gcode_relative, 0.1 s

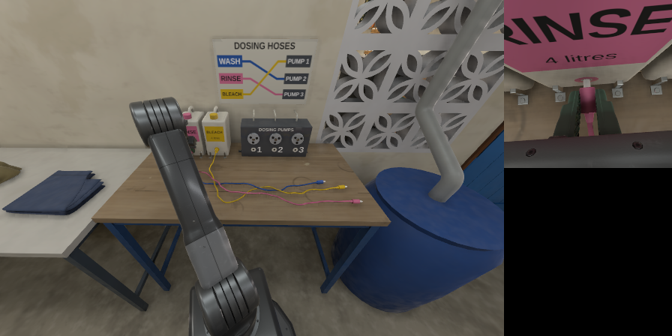R 784 101 57, 52 -15 -84, -27 -96 1, 16. Base. Camera -85 -21 553, 77 -20 -61, -26 -97 0

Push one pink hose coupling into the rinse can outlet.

G91 G1 X4.6 Y-1.4 Z0.1 A0.0 B0.0 C0.0 S0.3
